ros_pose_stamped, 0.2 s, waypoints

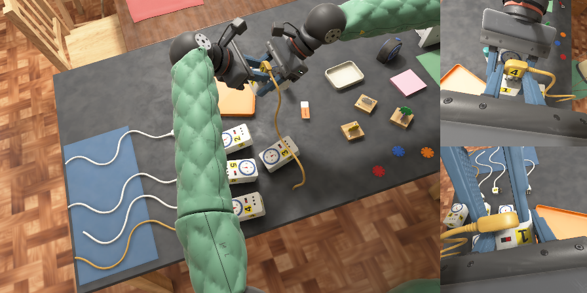R 917 -82 207, 43 66 -62, 86 -51 6, 55. L 907 -83 258, -35 -66 -66, -86 51 -5, 33. Camera 589 375 928, 35 -31 -88, -78 -62 -9
right_pose: {position: {x: 0.9173, y: -0.0817, z: 0.2066}, orientation: {x: -0.774, y: -0.458, z: -0.393, w: 0.191}}
right_gripper: {position: 0.0548}
left_pose: {position: {x: 0.9066, y: -0.0827, z: 0.2579}, orientation: {x: 0.444, y: -0.797, z: 0.221, w: 0.344}}
left_gripper: {position: 0.0330}

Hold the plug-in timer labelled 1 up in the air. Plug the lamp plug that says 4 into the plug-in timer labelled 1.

right_pose: {position: {x: 0.9174, y: -0.0818, z: 0.2067}, orientation: {x: -0.774, y: -0.458, z: -0.393, w: 0.191}}
right_gripper: {position: 0.0420}
left_pose: {position: {x: 0.9069, y: -0.0816, z: 0.2539}, orientation: {x: 0.444, y: -0.797, z: 0.223, w: 0.344}}
left_gripper: {position: 0.0209}
